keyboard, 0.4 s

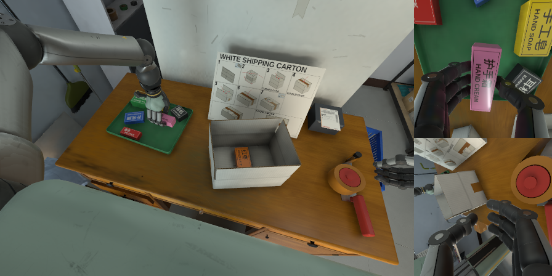R 512 494 209, -68 64 35, 57 77 -29, 15, tips 0 -18 145, 23 15 146, 0 15 147, -23 15 146. L -198 626 508, 0 100 -1, 38 0 92, 31, tips 0 25 144, 23 -23 147, 0 -24 146, -23 -24 146. Base. Head 15 57. Camera 697, 0 84 54, 100 0 0

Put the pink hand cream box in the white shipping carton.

L> d40 r117 s25 e13 x14
